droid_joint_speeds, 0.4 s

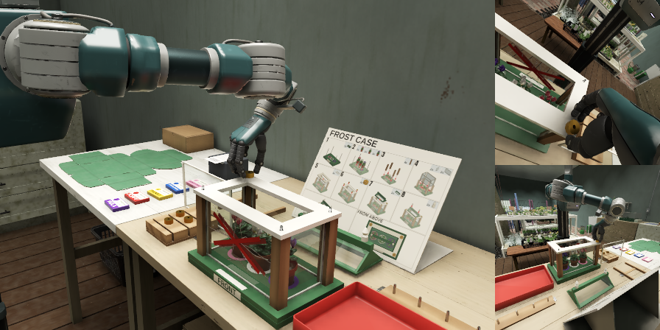R joints 86 14 -102 57 -59 102 47, 534 -35 216, 0 0 -100, -100 7 0, 31, tips 15 24 125, 24 70 126, 6 69 126, -10 40 66, -21 39 59. Torso joints 855. Base. Camera -129 -849 565, 60 74 -30, 78 -63 1

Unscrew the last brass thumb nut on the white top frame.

[-0.05, 0.67, 0.12, 0.73, 0.19, -1.22, 1.81, 0.69, 0.000, 0.005, -0.002, 0.000, 0.000, 0.000, 0.000, -0.003, -0.001, 0.000, 0.000, 0.000, 0.000, 0.000, 0.000, 0.000, 0.000, 0.000, 0.000]
